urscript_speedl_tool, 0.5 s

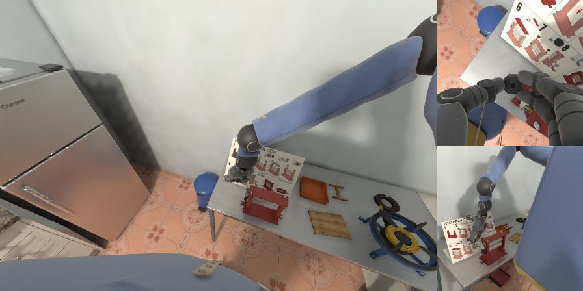R 95 659 423, -3 96 28, 98 -3 21, 17, tips 0 -19 175, 15 20 177, -15 20 177. Camera 878, 0 70 71, 100 0 0

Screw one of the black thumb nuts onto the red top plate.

speedl(in_tool([-0.133, 0.101, -0.090, 0.09, -0.47, -0.76]), a=5)
rq_move(251)
set_thumb([0.000, 0.000, 0.000])
set_index([0.000, 0.000, 0.000])
set_middle([0.000, 0.000, 0.000])
